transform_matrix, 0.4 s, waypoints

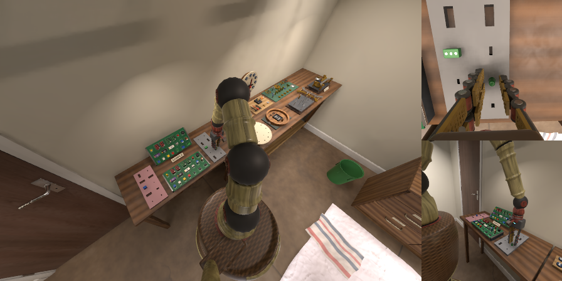R 480 -286 46, 0 0 -100, -1 -100 0, 25. Base. Camera 34 141 959, 45 -38 -81, -64 -77 0
matrix: 1.000 -0.013 0.003 0.480 -0.013 -1.000 0.000 -0.286 0.003 0.000 -1.000 0.046; gripper: 0.025
base: 0.000 0.000 0.000

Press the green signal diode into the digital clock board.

matrix: 1.000 -0.012 0.004 0.480 -0.012 -1.000 -0.001 -0.286 0.004 0.001 -1.000 0.037
